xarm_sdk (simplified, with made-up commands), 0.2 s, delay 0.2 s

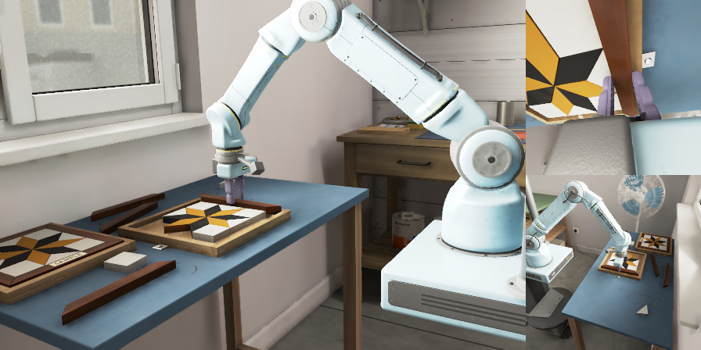R 602 74 825, 2 0 -100, -1 -100 0, 24. Camera -136 1040 1146, 54 -81 -22, -83 -55 -4
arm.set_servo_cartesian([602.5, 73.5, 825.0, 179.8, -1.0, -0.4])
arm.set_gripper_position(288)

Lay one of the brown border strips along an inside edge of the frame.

arm.set_servo_cartesian([604.3, 73.4, 821.4, 179.8, -0.6, -0.5])
arm.set_gripper_position(213)
